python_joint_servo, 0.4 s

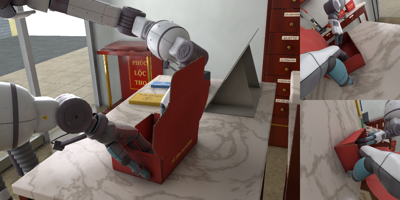R joints 67 51 -80 102 57 -30 -47, 715 -145 30, 64 -7 -77, 2 100 -7, 3, tips 21 50 152, 29 75 154, 6 72 151. L joints 75 37 -79 78 105 -62 -67, 704 106 29, 0 0 -100, 10 99 0, 51, tips 21 -29 153, 30 -100 155, 6 -100 154. Torso joints 550. Base. Camera 1013 -736 482, -39 85 -36, 92 40 -6
right.servo_j([1.174, 0.892, -1.394, 1.783, 1.002, -0.518, -0.820])
right.gripper.move(0.003)
right.move_thumb(0.021, 0.050, 0.152)
right.move_index(0.029, 0.075, 0.154)
right.move_middle(0.006, 0.072, 0.151)
left.servo_j([1.315, 0.650, -1.382, 1.358, 1.840, -1.090, -1.166])
left.gripper.move(0.051)
left.move_thumb(0.021, -0.029, 0.153)
left.move_index(0.030, -0.100, 0.155)
left.move_middle(0.006, -0.100, 0.154)
torso.move(0.550)
base.move(0.000, 0.000, 0.000)

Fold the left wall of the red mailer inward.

right.servo_j([1.173, 0.892, -1.393, 1.783, 1.001, -0.518, -0.818])
right.gripper.move(0.000)
right.move_thumb(0.020, 0.066, 0.145)
right.move_index(0.029, 0.068, 0.152)
right.move_middle(0.007, 0.061, 0.146)
left.servo_j([1.326, 0.645, -1.402, 1.361, 1.847, -1.077, -1.159])
left.gripper.move(0.046)
left.move_thumb(0.021, -0.033, 0.153)
left.move_index(0.030, -0.099, 0.155)
left.move_middle(0.006, -0.098, 0.154)
